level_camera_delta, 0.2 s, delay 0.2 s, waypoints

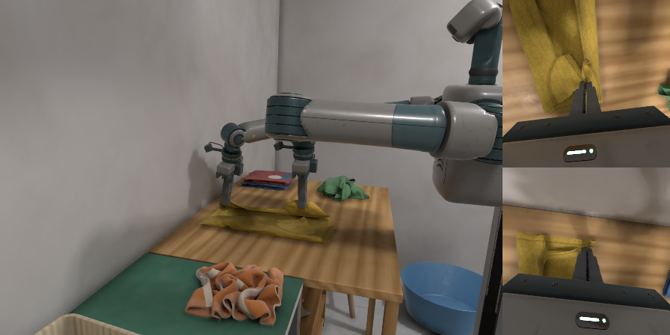R -86 455 1312, -11 98 19, 35 -14 93, 3. L 176 421 1197, 4 99 14, 30 -14 94, 4. Base. Camera 1254, 0 24 97, 100 -1 0

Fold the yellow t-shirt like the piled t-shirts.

R492509480510500500497 L481521448504493497501 B500500500
